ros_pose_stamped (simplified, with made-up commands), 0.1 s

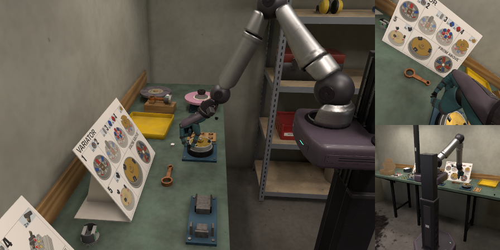R 527 -103 116, 0 9 -100, 100 -4 0, 5, tips 15 32 124, 16 59 126, 7 45 63, -10 42 56, -22 42 51. Base. Camera 443 925 709, 8 -89 -44, -100 -9 0
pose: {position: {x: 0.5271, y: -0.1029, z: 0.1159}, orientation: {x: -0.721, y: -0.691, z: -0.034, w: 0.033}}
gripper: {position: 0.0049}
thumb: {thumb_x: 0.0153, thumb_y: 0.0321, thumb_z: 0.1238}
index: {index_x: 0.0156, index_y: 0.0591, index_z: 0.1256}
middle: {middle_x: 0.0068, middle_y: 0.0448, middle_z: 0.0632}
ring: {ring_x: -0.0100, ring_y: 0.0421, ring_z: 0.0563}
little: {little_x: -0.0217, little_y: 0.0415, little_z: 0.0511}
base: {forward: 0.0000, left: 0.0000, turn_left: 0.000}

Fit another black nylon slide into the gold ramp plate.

pose: {position: {x: 0.5127, y: -0.1498, z: 0.1143}, orientation: {x: -0.789, y: -0.612, z: -0.043, w: 0.032}}
gripper: {position: 0.0000}
thumb: {thumb_x: 0.0163, thumb_y: 0.0434, thumb_z: 0.1204}
index: {index_x: 0.0180, index_y: 0.0483, index_z: 0.1213}
middle: {middle_x: 0.0068, middle_y: 0.0448, middle_z: 0.0630}
ring: {ring_x: -0.0105, ring_y: 0.0416, ring_z: 0.0567}
little: {little_x: -0.0210, little_y: 0.0407, little_z: 0.0518}
